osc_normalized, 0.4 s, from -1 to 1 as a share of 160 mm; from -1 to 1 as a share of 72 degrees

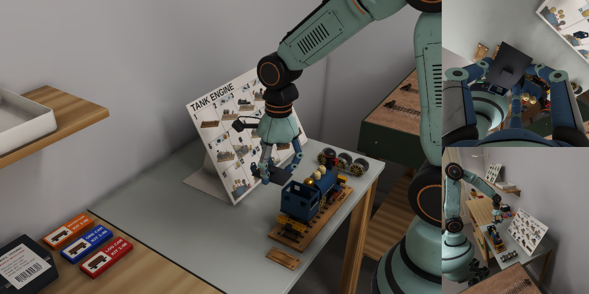R 304 -132 167, 0 0 -100, -32 -95 0, 54, tips 0 -50 147, 23 15 147, -23 16 147. Base. Camera 191 708 744, 24 -82 -52, -96 -26 -3

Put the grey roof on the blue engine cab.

[-0.387, 0.045, -0.024, 0.000, 0.002, -0.051, 0.45, 0.000, 0.000, 0.000, 0.000, 0.000, 0.000, 0.000, 0.000, 0.000, 0.000, 0.000, 0.000]
